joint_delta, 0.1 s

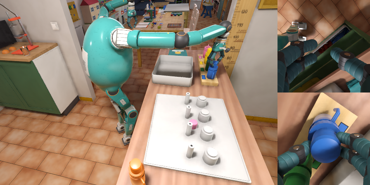R joints 80 61 -51 44 -101 98 5, 577 -480 972, -2 0 -100, -99 11 2, 31, tips 0 -23 144, 12 25 146, -12 25 146. L joints 69 94 -31 123 -67 105 57, 333 328 1097, -1 0 -100, 100 8 -1, 19, tips 0 19 145, 12 -17 147, -12 -17 147. Torso joints 475. Base. Camera -288 -1109 1475, 32 73 -61, 89 -44 -6

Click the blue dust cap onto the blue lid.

R497498500498500497499469t500510497i500492498m500492498 L498499498499498499499499t500500500i500500500m500501500 B500500500
